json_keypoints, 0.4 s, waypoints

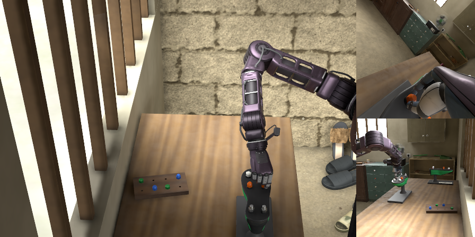R 443 -120 169, 0 0 -100, 38 93 0, 3, tips 11 28 104, 15 50 105, 6 37 54, -8 34 49, -17 33 44. Base. Camera 1427 904 1451, -44 -68 -59, -83 56 -3
{"arm": {"points": [443.5, -120.0, 289.0, 438.8, -130.6, 169.0, 447.4, -109.3, 169.0], "thumb": [11.0, 27.7, 104.1], "index": [14.5, 49.9, 105.4], "middle": [5.5, 36.6, 54.3], "ring": [-7.9, 33.7, 49.5], "little": [-17.4, 32.5, 44.4]}, "base": [0.0, 0.0, 0.000]}

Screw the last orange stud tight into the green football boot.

{"arm": {"points": [441.8, -119.9, 289.6, 433.8, -125.9, 169.6, 449.0, -113.0, 169.6], "thumb": [16.7, 49.0, 96.0], "index": [17.0, 28.4, 95.5], "middle": [5.5, 37.1, 53.2], "ring": [-7.9, 34.3, 48.4], "little": [-17.4, 33.6, 43.6]}}
